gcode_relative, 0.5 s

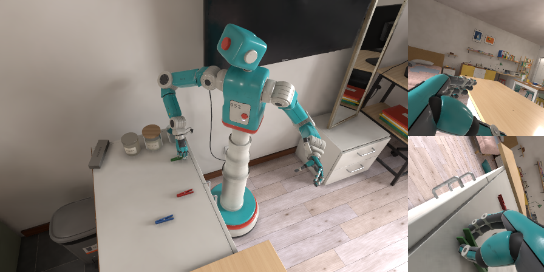R 248 -203 11, 13 -11 -99, 67 74 1, 15, tips 10 19 83, 16 46 83, 4 42 84, -6 27 44, -14 26 39. L 308 312 216, 85 -48 -23, -53 -79 -30, 63, tips 10 8 81, 14 -69 82, 3 -70 83, -8 -70 80, -19 -69 68. Camera 906 209 899, -65 -30 -70, -41 91 -1

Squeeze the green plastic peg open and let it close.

T1 G91 G1 X2.1 Y-4.6 Z21.1 A-0.3 B-0.3 C0.0 S0.0
T1 M100 (thumb) 0.7 -2.4 -0.7
T1 M100 (index) -0.6 -3.2 -0.1
T1 M100 (middle) 0.1 2.9 -0.8
T2 G91 G1 X0.1 Y-0.6 Z0.1
